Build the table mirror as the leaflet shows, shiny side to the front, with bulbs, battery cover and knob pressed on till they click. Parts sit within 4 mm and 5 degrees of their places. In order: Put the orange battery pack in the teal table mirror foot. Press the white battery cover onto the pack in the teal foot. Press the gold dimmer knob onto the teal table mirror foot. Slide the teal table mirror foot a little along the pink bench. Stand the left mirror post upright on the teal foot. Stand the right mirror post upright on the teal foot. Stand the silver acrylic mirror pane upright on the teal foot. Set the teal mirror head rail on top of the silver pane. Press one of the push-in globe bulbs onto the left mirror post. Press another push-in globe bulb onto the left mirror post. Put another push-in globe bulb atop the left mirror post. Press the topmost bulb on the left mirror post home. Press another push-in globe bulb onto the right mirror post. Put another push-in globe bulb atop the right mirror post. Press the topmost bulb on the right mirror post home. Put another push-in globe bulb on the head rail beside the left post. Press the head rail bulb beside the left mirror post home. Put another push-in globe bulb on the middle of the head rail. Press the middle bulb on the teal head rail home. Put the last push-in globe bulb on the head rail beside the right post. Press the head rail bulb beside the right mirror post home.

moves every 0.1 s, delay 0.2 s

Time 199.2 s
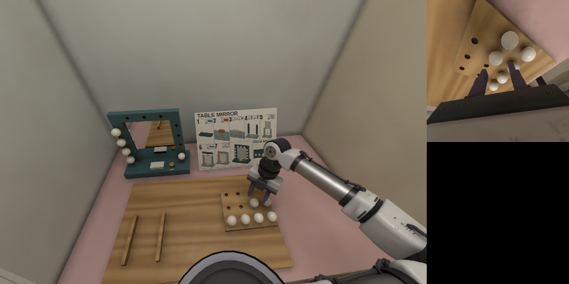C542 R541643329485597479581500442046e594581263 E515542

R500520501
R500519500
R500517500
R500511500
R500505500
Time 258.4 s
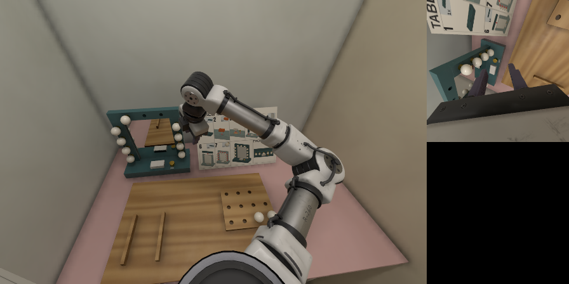C542 R481596363484594531554535424046e566577316 E515542

R542527472495494491500e528501464
R542526473493494492500e527494461
R542526471492494493500e523497461
R542526470491494494500e521508460
R541526470489494496500e519502459
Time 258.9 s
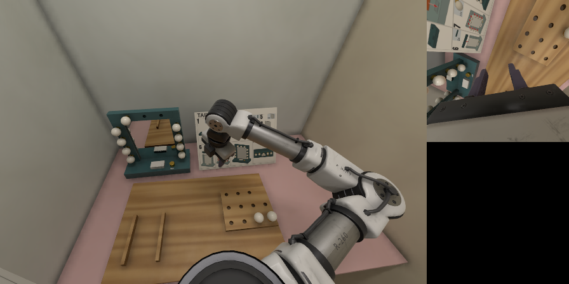C542 R504611348496598522568518429046e582577296 E515542

R539526469488494498500e517493456
R538526467488494499500e515500456
R538526467488494502500e510513457
R536528468487494504500e509521456
R533528468487495506500e506521457
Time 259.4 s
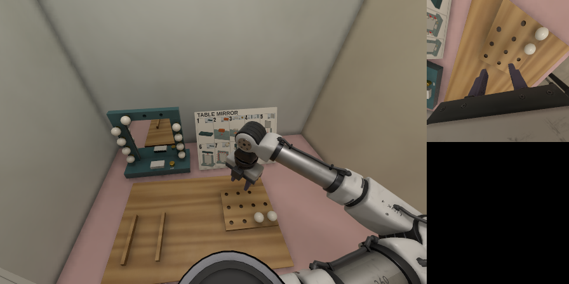C542 R526625331500600501576501435046e592577273 E515542

R529528470488496508500e504508460
R522523476491497507500e503495468
R515518483494498505500e501497479
R508511491497499503500e500503488
R503505497e500501495
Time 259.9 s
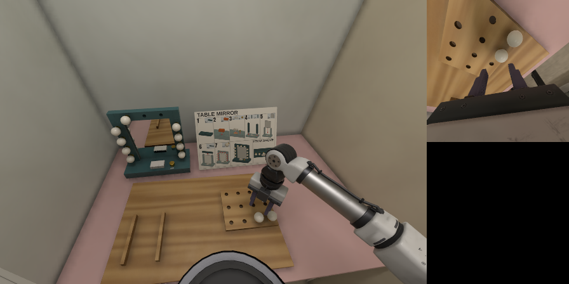C542 R540638317489598482581499441046e595583252 E515542

Re500499500
R500500500
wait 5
R500501501
hold
hold
